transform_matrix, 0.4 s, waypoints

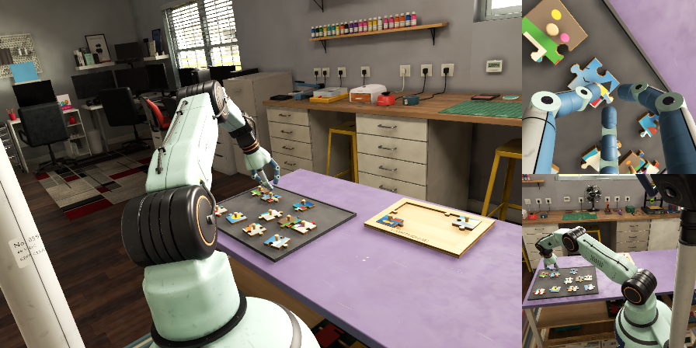R 362 -612 888, -11 -32 -94, -97 -16 17, 22, tips 0 -19 146, 17 10 146, -16 9 147. Base. Camera -530 262 1379, 69 -64 -34, -71 -69 -13
matrix: 0.206 -0.972 -0.113 0.362 -0.933 -0.160 -0.322 -0.612 0.295 0.172 -0.940 0.888; gripper: 0.022; thumb: 0.000 -0.019 0.146; index: 0.017 0.010 0.146; middle: -0.016 0.009 0.147
base: 0.000 0.000 0.000

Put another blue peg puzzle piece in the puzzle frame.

matrix: 0.205 -0.973 -0.105 0.368 -0.931 -0.161 -0.327 -0.611 0.301 0.165 -0.939 0.885; thumb: 0.000 -0.018 0.146; middle: -0.016 0.009 0.146
